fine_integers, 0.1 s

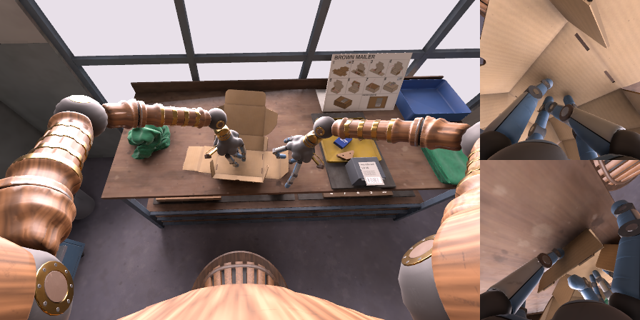R 612 -243 36, 3 33 -94, 12 94 33, 15, tips 0 0 179, 125 0 171, 0 34 132, -125 0 171. L 646 2 30, -3 -24 -97, 12 96 -25, 0, tips 0 -28 160, 30 -5 189, -1 -36 190, -28 -3 188. Base. Head -2 59. Camera 102 -4 909, 52 -2 -86, -3 -100 0
61199,-24347,3585,1893,30769,5282,1513,0,-46,17893,12530,10,17096,-9,3427,13190,-12485,-5,17077,64645,207,2996,-1912,-30926,3857,0,0,-2787,16044,2999,-479,18902,-91,-3578,19013,-2769,-305,18810,0,0,0,-309,10235

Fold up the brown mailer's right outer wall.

61339,-23847,2027,1876,30653,5550,1479,0,48,17891,12525,10,17102,12,3465,13264,-12517,-4,17060,64315,92,1542,-1829,-30984,3825,0,0,-2870,15860,3715,-706,19019,-91,-3384,18969,-2687,231,18816,4,7,-4,-306,10229
